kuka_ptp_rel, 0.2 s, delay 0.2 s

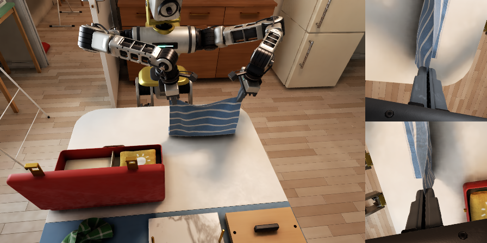R joints 118 12 -106 84 130 -82 -25, 408 17 233, -17 13 -98, 98 2 -17, 2. L joints 131 56 -124 96 124 -93 -57, 409 286 233, -17 -13 -98, -98 3 17, 2. Torso joints 349. Base. Camera 1170 -54 841, -72 10 -68, 11 99 3

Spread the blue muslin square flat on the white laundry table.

R: PTP_REL {A1 -1.38, A2 -1.57, A3 -2.11, A4 -3.82, A5 -0.05, A6 0.83, A7 -3.08}
R: GRIP(0.1)
L: PTP_REL {A1 -3.01, A2 -2.15, A3 0.07, A4 -3.56, A5 -0.45, A6 1.73, A7 -1.90}
L: GRIP(0.0)
